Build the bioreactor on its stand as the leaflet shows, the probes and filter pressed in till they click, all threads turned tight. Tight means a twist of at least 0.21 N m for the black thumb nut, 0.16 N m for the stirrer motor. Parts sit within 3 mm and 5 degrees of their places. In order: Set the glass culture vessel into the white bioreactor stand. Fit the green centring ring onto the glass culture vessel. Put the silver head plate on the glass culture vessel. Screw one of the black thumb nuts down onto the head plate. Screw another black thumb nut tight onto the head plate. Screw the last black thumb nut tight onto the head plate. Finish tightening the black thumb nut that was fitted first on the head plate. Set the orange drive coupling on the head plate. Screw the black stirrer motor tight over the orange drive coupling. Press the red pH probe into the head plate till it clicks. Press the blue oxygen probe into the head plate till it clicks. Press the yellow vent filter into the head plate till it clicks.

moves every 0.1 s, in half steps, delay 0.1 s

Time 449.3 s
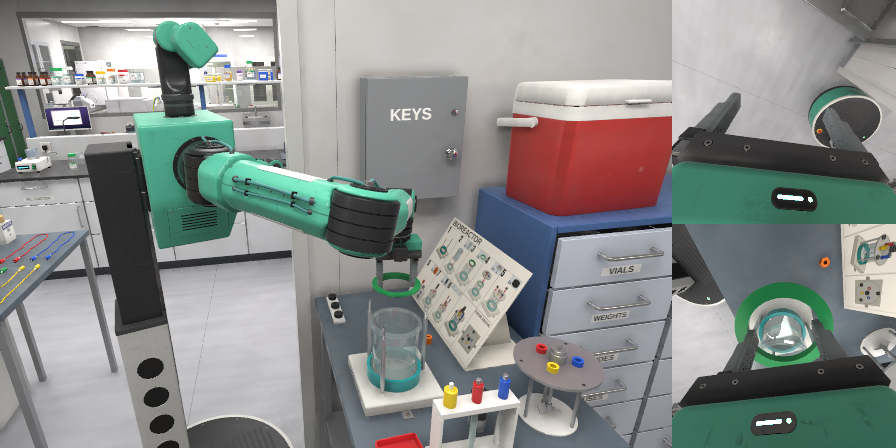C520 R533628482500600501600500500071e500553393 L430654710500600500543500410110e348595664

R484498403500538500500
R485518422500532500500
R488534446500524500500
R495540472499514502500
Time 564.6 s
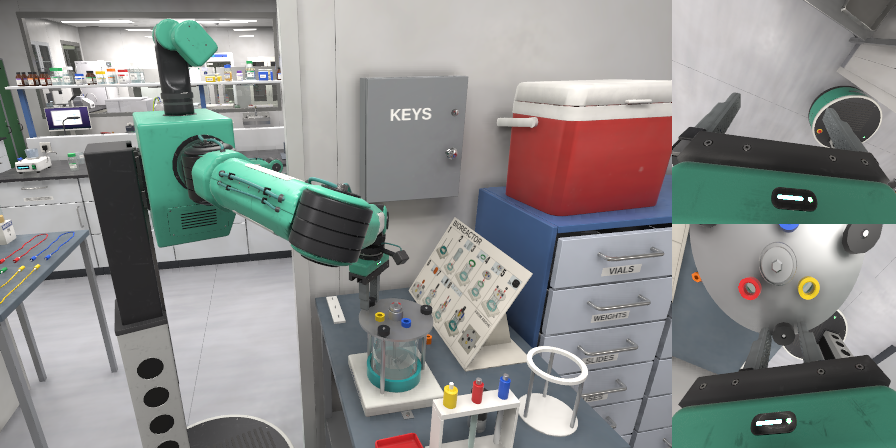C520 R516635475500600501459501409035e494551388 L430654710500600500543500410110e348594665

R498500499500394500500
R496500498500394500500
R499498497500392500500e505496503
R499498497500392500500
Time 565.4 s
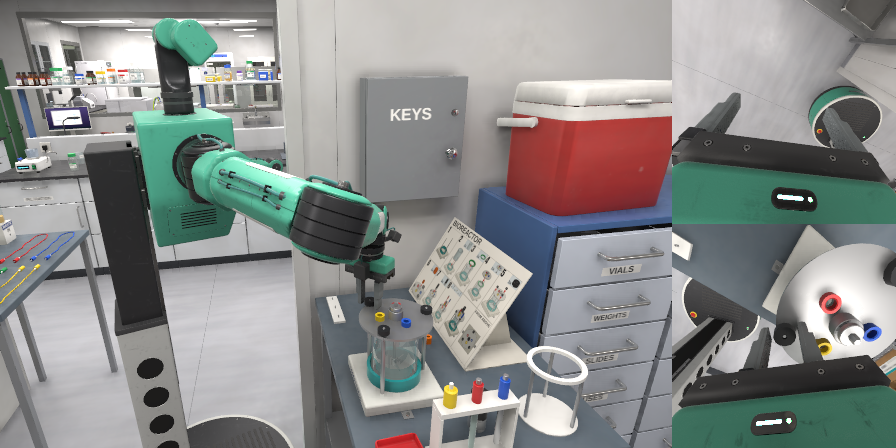C520 R516635475501600500585500448035e494550389 L430654710500600500543500410110e348594664

R498498499500394500500
R496498498500394500500
R498498499500394500500
R498498499499394502500e506494506 Le502502501
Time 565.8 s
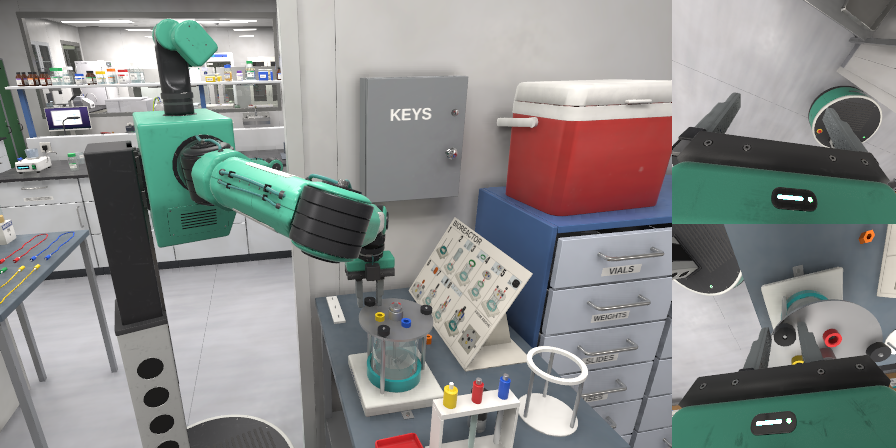C520 R516635475501600501595499532035e494550388 L430654710500600500543500410110e348594665

R499500497499392502500
R501498498500392500500
R496500498500394500500
R496498498500394500500
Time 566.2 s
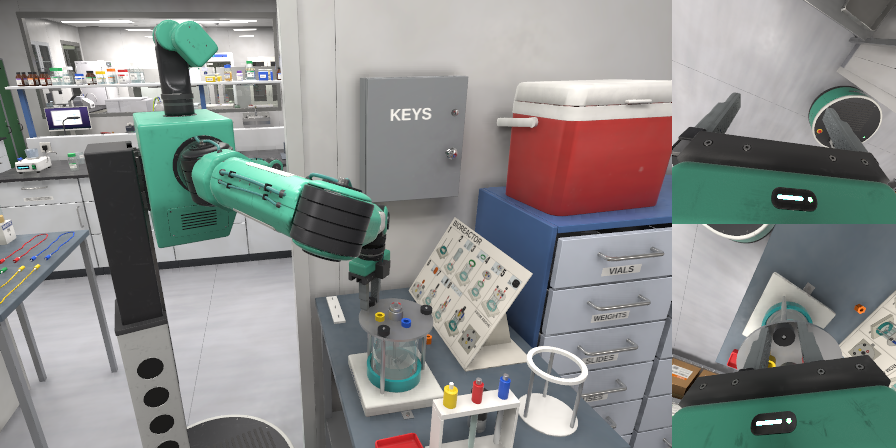C520 R516635475500600501545499589035e494550389 L430654710500600500543500410110e348594665

R498498499500392500500
R499498497500392500500
R499500497498400499500
R499500497498436499500
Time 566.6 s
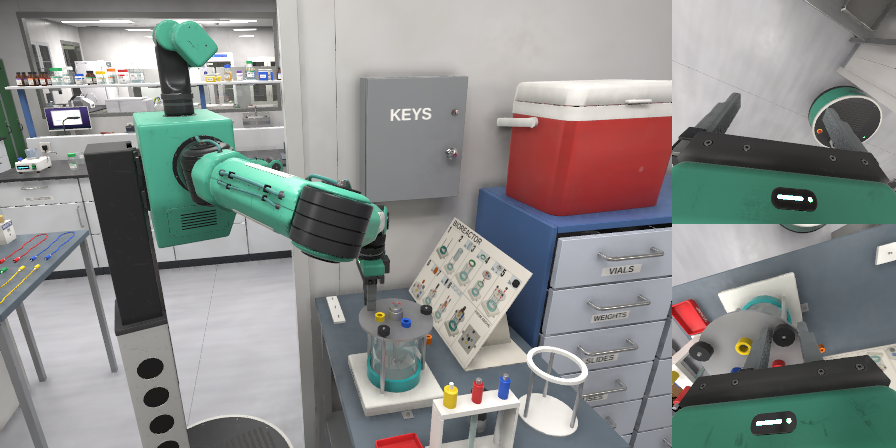C520 R516635475500600501480499598035e494550388 L430654710500600500543500410110e348594665

hold
R498498499500496500500
hold
hold
R498500499500546500480
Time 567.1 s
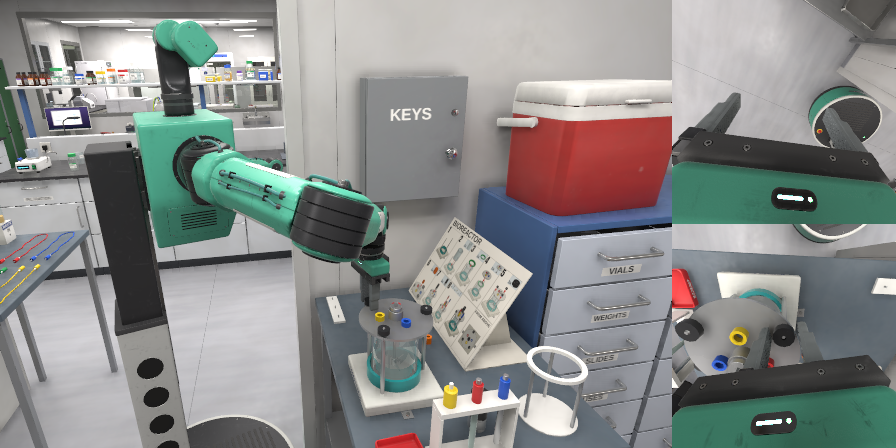C520 R516635475500600500461500592035e494550389 L430654710500600500543500410110e348594665

R498500499502592501500
R498500499503614499500e503500499
R498500499501616498500
R498498499501616498500
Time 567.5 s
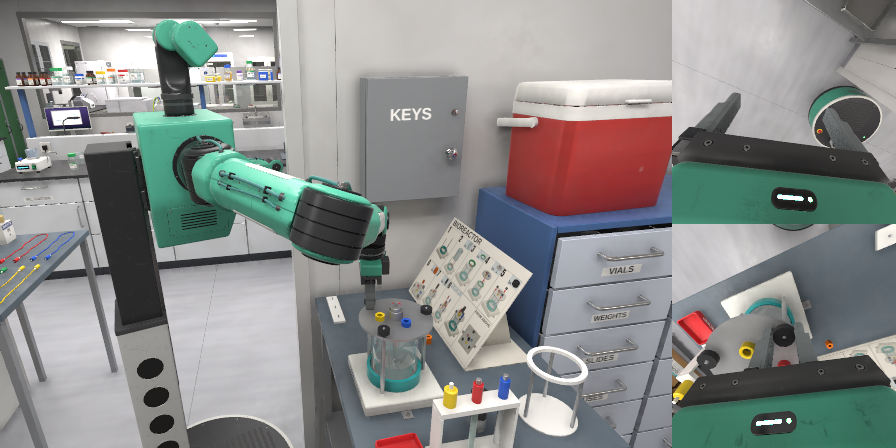C520 R516635475500600501512499599027e494550389 L430654710500600500543500410110e348594665

R499498497502616501500
R499498497503614499500e502500501
R497498496501614498500
R497498496501614498500
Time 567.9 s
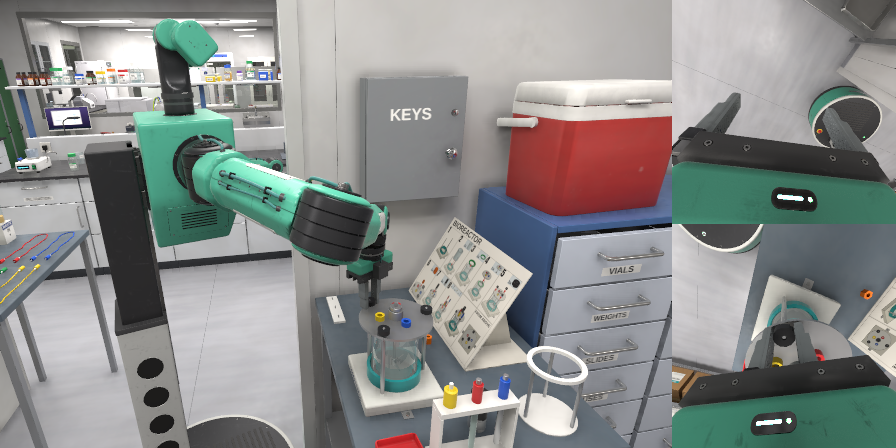C520 R516635475500600501587500549027e494551389 L430654710500600500543500410110e348593665

R497498496501616498500
R497498496501616498500
R497498496501616498500e504498502
R497498496501614498500
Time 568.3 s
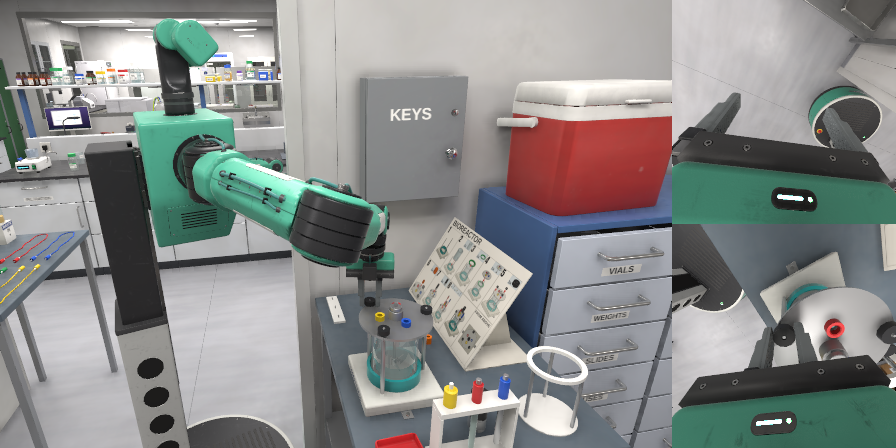C520 R516635475500600501595500468027e494551388 L430654710500600500543500410110e348593665

R496498498500614500500
R495498497500614500500
R495498497500614500500
R495498497500616500500e505498503
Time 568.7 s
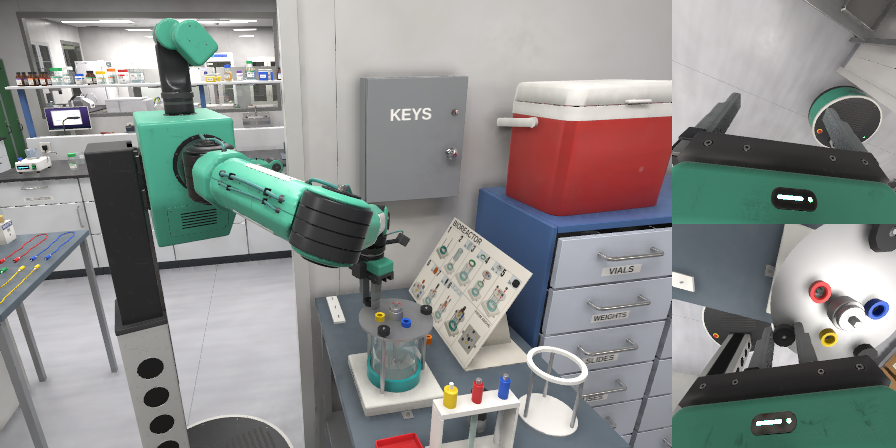C520 R516635475500600501541501409027e494552388 L430654710500600500543501410110e348593665

R495498497500616500500
R495498497500614500500
R495498497500614500500
R496498500500616500500
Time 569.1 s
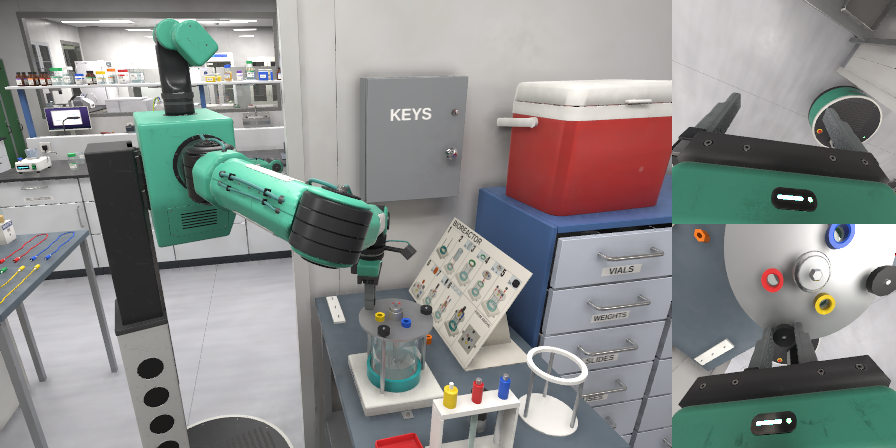C520 R516635475500600501470501405027e494552388 L430654710500600500543500410110e348593665

R496498500500616500500e504498502 Le504502502
R496498500501614498500
R496498500501608498500
R496498500503576499500
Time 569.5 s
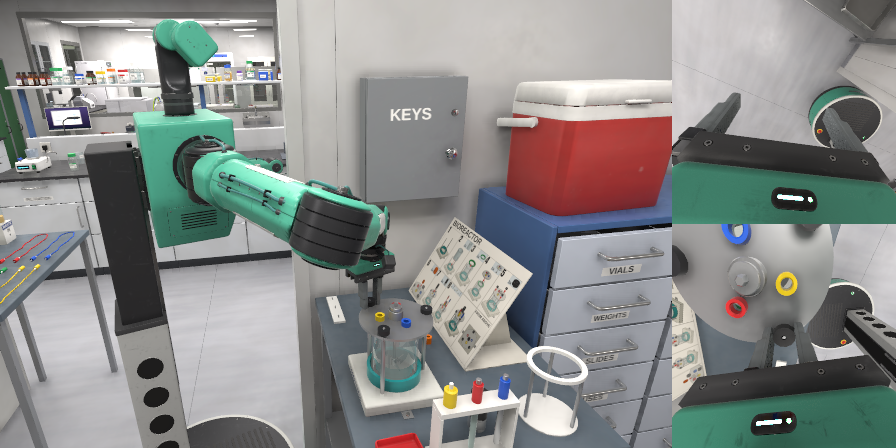C520 R516635474500600500409500458027e494552388 L430654710500600501543501410110e348593665

R496498500503530499510
R496498500500470500508
R498498499500420500500e505494503
R500498500500398500500 Le504510497
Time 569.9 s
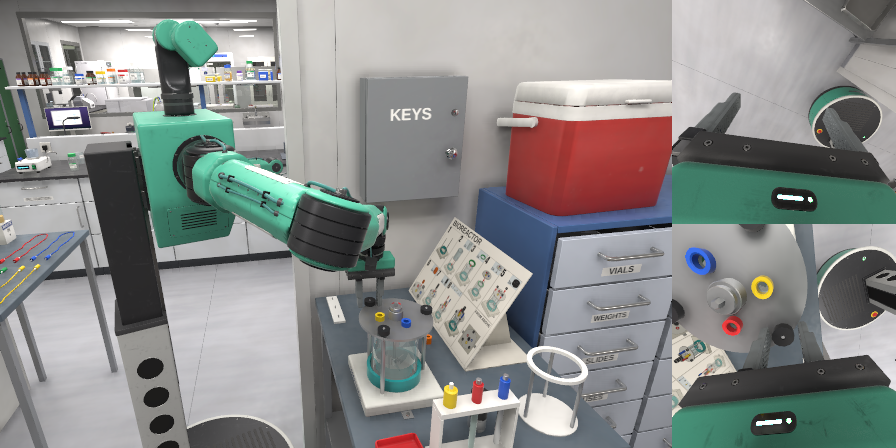C520 R516635475500600500404500473035e494552388 L430654710500600500543500410110e348593665

R501498498500392500500
R497500496500392500500
R497498496500394500500e504492500
R496498498500394500500
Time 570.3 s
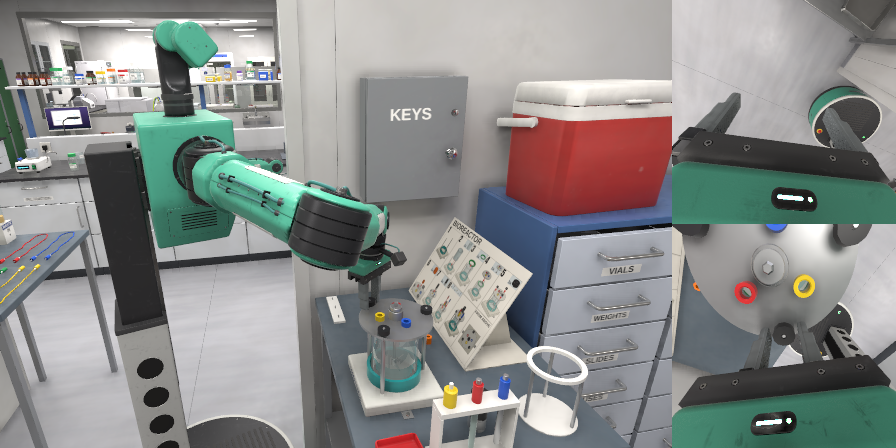C520 R516635475500600501450501413035e494552388 L430654710500600500543500410110e348594665

R500498500500392500500
R498500499500392500500
R499500497500394500500
R499498497500394500500
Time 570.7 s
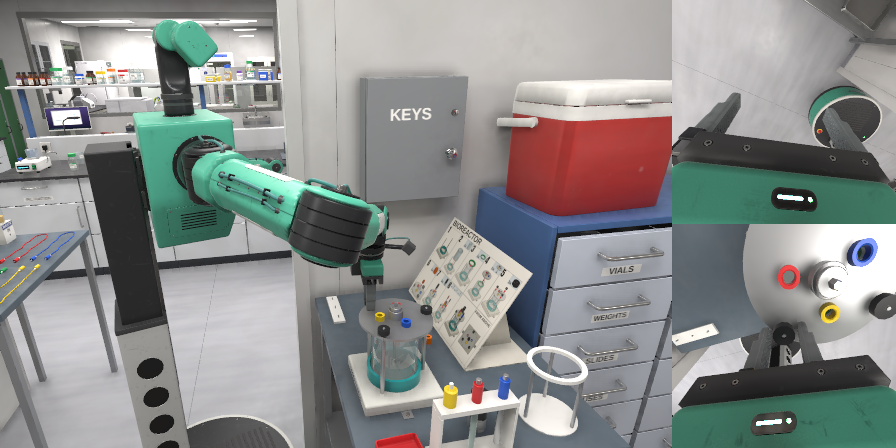C520 R516635475500600501516501401035e494552388 L430654710500600500543500410110e348594665

R498498499500394500500e506494501
R498498499500392500500
R498498499500392500500
R499500497500394500500
